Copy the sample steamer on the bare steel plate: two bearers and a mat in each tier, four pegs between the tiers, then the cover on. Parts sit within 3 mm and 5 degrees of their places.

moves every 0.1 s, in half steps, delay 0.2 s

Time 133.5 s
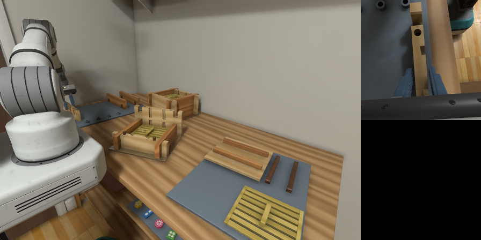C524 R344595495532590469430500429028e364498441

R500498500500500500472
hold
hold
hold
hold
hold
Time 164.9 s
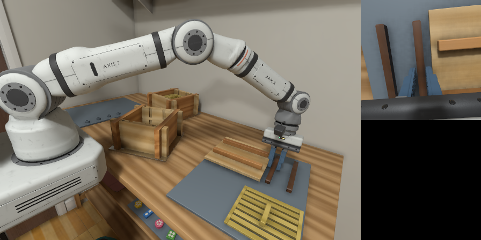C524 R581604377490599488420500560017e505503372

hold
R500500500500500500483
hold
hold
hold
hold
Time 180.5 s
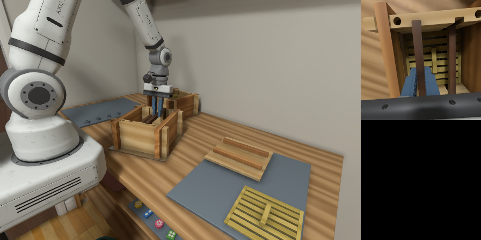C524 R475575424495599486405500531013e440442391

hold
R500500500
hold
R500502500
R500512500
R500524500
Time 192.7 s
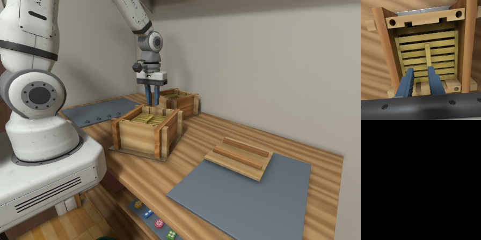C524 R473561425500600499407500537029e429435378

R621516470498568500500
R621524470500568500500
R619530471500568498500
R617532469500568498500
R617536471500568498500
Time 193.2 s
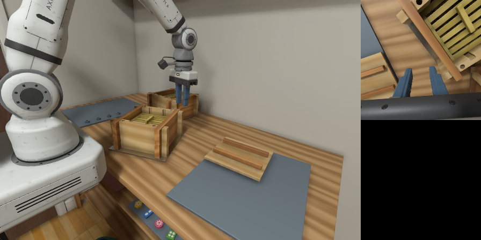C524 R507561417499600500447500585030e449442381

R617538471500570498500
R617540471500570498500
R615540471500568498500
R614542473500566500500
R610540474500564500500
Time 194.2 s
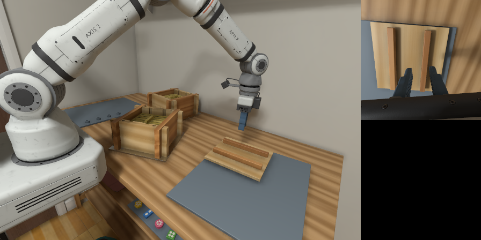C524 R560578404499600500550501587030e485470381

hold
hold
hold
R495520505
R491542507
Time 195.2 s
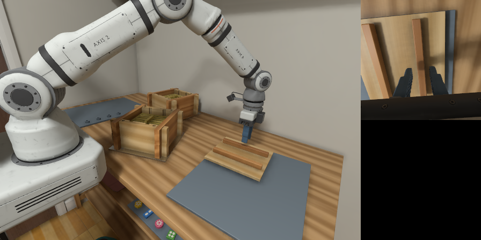C524 R564592404499600500560501580030e491478382

R500528500
R500516500
hold
hold
R500498498500500500470
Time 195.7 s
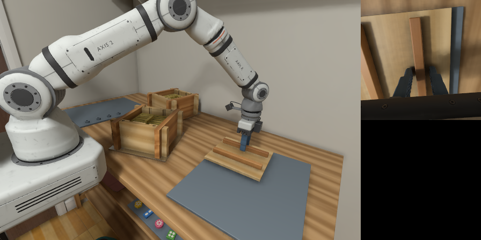C524 R564600404500600500560501580030e494483383

hold
hold
hold
hold
hold
R498494500
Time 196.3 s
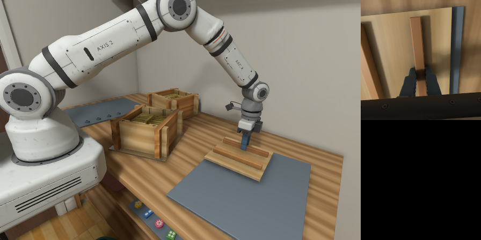C524 R564600404499600500560501580016e494483383

R494468503
R487436506
R463410513498496500500
R438400522498492500500
R415406531500490500500
R402418535500490502500
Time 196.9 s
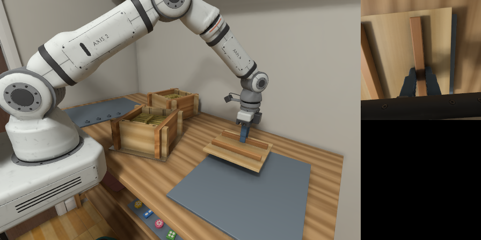C524 R561589405500600500559500580016e488475383

R392434538498488502500
R388444541498488502500
R382452541500488502500
R380458542500488502500
R378466542498488502500
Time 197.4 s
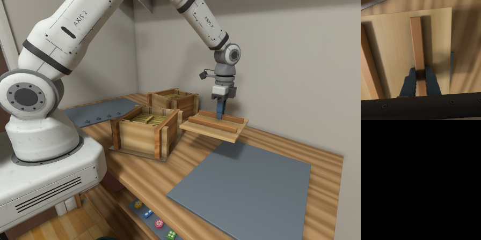C524 R536569415500600499551501586016e468454384

R377472544498488502500
R377480546500488502500
R377488544500488500500
R377498544498488500500
R381506544498488502500
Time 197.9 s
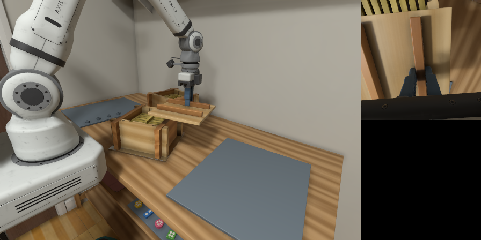C524 R504561426500600499542500591016e446442384

R394514538500490502500
R413520529500492502500
R434520523500492502500
R454516518
R475508509
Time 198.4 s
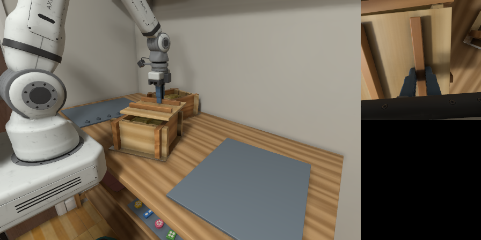C524 R475564436500600499533501594016e433438386

hold
hold
hold
R500508500498498500500
R500516500
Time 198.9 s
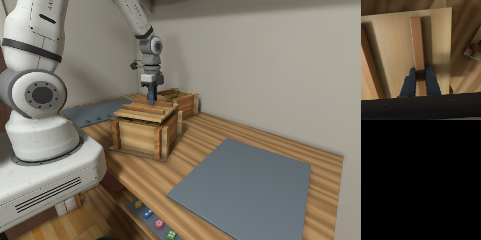C524 R470566438500600500531500595016e432438387

R500520500
R500518500
R500514498
R500512498
R500508498
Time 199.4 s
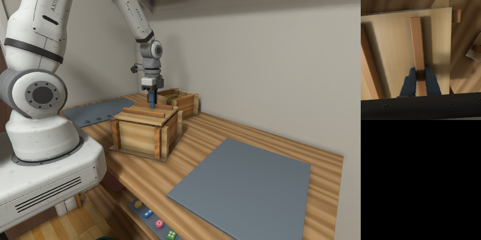C524 R470570438500600499531501595016e434440390

R500502500
hold
hold
R500504500500500500510
hold
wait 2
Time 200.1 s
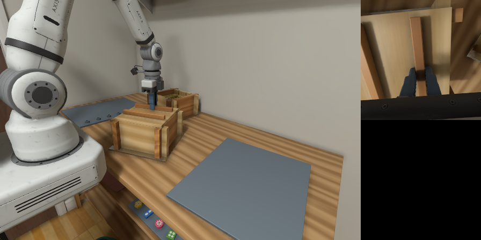C524 R470571438500600499531501595016e434440391

hold
hold
hold
hold
R500470500
R500436500500500500540
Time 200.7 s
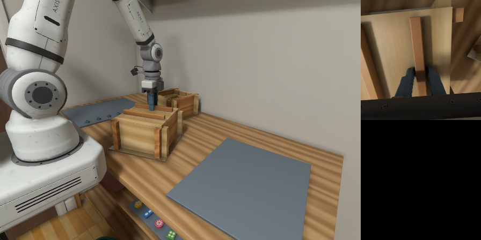C524 R470572438500600499531501595026e435440391

R500404498500500500540
R498392498500500500540
R498398500500500500533
R498416498
R498446496
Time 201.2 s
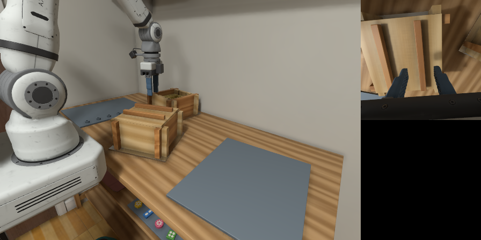C524 R470552438500600499531500595051e427436381

R500472498
hold
R500498500
hold
hold
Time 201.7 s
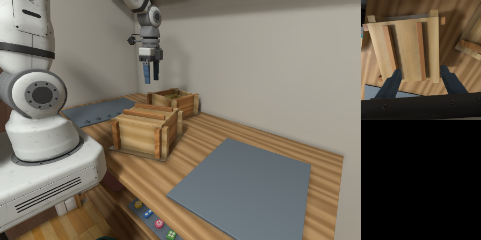C524 R470542437500600499531501595070e422433374

hold
hold
hold
hold
hold
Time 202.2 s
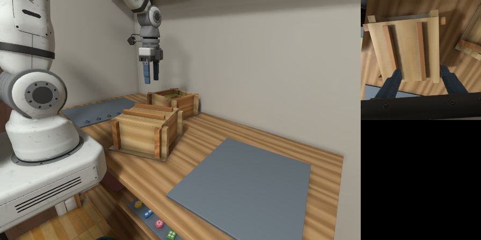C524 R470542437500600499531501595070e422433374

hold
hold
hold
hold
hold
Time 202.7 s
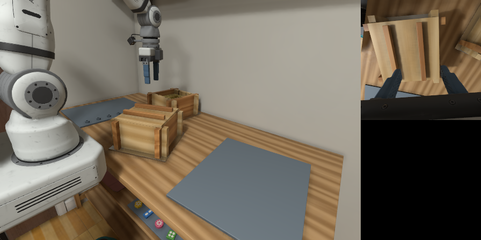C524 R470542437500600499531501595070e422433374

done
